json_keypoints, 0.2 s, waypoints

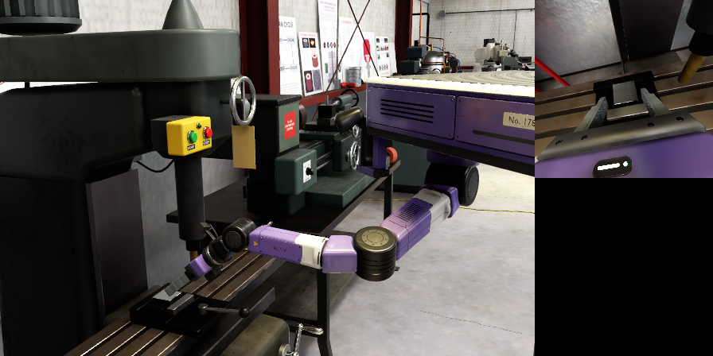R 501 753 94, 53 55 -65, 72 -69 0, 71. Camera -884 973 720, 92 -33 -23, -34 -94 -3
{"arm": {"points": [438.3, 686.4, 171.5, 468.3, 784.1, 93.7, 534.4, 721.0, 93.6]}}

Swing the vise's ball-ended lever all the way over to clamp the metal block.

{"arm": {"points": [402.3, 654.1, 177.7, 434.4, 751.7, 100.6, 499.3, 687.3, 100.4]}}
